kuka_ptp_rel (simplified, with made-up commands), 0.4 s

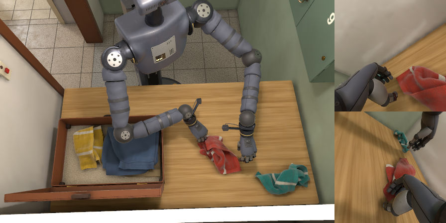R joints 55 25 -91 106 22 -72 69, 460 -1 19, -3 -5 -100, 93 36 -4, 28, tips 16 25 125, 21 68 126, 4 68 125, -13 68 122, -27 71 109. L joints 62 28 -71 77 47 -51 28, 676 94 106, 8 -4 -100, -91 40 -9, 34, tips 15 -22 124, 21 -72 125, 4 -71 125, -13 -72 122, -27 -74 109. Torso joints 738. Base. Camera 715 -332 1402, -31 17 -94, 53 85 -2

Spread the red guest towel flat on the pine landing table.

R: PTP_REL {A1 -0.10, A2 -0.01, A3 -0.07, A4 -0.18, A5 -0.12, A6 0.19, A7 0.02}
R: GRIP(27.7)
R: SET_middle({middle_x -1.1, middle_y -0.8, middle_z 0.8})
L: PTP_REL {A1 0.26, A2 -7.84, A3 -2.23, A4 -13.50, A5 1.48, A6 2.98, A7 -2.52}
L: GRIP(34.5)
SET_torso({t1 1.3})
